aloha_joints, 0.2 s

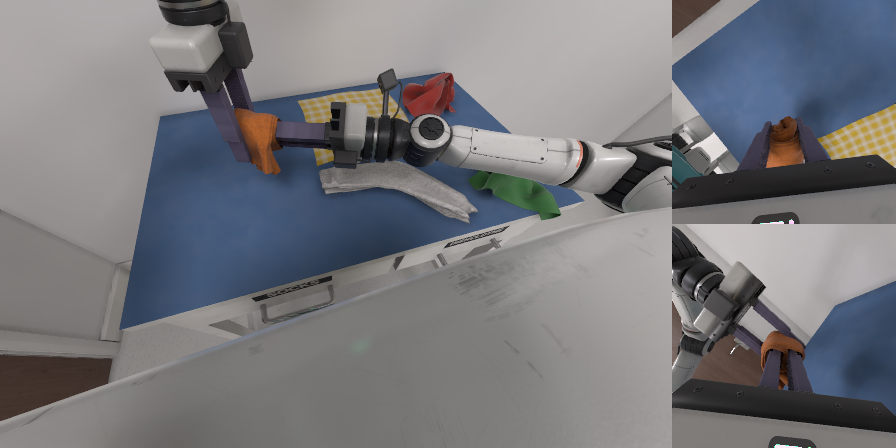R joints 54 58 -68 121 139 -7 167, 477 -10 901, 41 91 -2, 49 -24 -84, 12. L joints 107 10 -90 75 105 -98 -49, 485 17 881, 0 1 -100, 91 -41 0, 43. Torso joints 183. Base. Head -19 58. Camera 135 -22 1137, 50 -17 -85, -32 -95 0
[1.861, 0.183, -1.564, 1.308, 1.833, -1.707, -0.854, 0.33, 0.940, 1.007, -1.191, 2.110, 2.434, -0.116, 2.909, 0.09, 0.183, 0.000, 0.000, 0.000, -0.327, 1.014]

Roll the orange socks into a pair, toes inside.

[1.860, 0.184, -1.562, 1.308, 1.836, -1.705, -0.855, 0.32, 0.944, 1.004, -1.193, 2.109, 2.434, -0.119, 2.910, 0.12, 0.183, 0.000, 0.000, 0.000, -0.327, 1.014]
